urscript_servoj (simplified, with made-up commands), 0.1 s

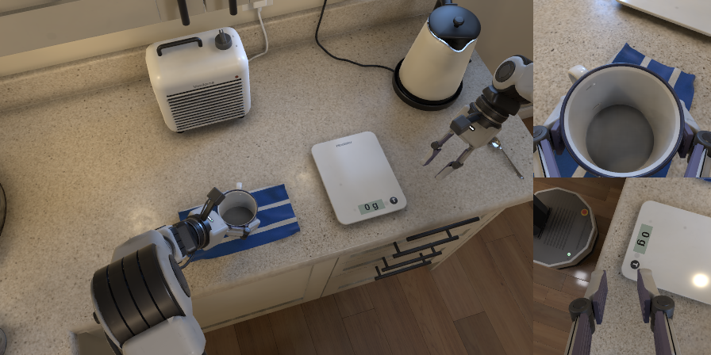R joints 131 13 81 24 -69 49, 587 -233 176, -19 54 -82, 94 34 0, 30. L joints 117 11 94 89 -48 -152, 653 163 64, 38 -74 -55, -89 -46 0, 81. Torso joints 716. Camera 262 216 992, 43 -12 -89, -28 -96 0
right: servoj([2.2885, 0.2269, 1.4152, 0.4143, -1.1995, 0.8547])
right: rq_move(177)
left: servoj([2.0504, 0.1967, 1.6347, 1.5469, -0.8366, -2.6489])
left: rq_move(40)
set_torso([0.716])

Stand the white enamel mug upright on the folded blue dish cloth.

right: servoj([2.2891, 0.2270, 1.4164, 0.4142, -1.1989, 0.8543])
left: servoj([2.0403, 0.1963, 1.6338, 1.5566, -0.8377, -2.6616])
left: rq_move(66)
